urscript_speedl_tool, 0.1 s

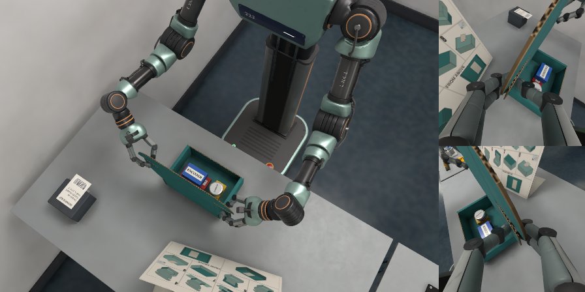R -281 1183 438, 41 64 -64, -89 13 -44, 3, tips 0 -10 145, 12 6 146, -12 15 147. L -16 1184 261, -76 64 12, 4 -14 99, 4, tips 0 13 146, 12 -6 146, -12 -11 147. Base. Camera 1390, -3 92 38, 100 3 0

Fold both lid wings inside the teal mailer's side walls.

speedl(in_tool([0.000, 0.000, 0.000, 0.00, 0.00, 0.00]), a=5) # right
rq_move(255) # right
set_thumb([0.000, 0.009, -0.007]) # right
set_index([0.000, 0.000, 0.000]) # right
set_middle([0.000, 0.000, 0.000]) # right
speedl(in_tool([0.000, 0.000, 0.000, 0.00, 0.00, 0.00]), a=5) # left
rq_move(255) # left
set_thumb([0.000, -0.011, -0.007]) # left
set_index([0.000, 0.000, 0.000]) # left
set_middle([0.000, 0.000, 0.000]) # left
set_base([0.000, 0.000, 0.00])
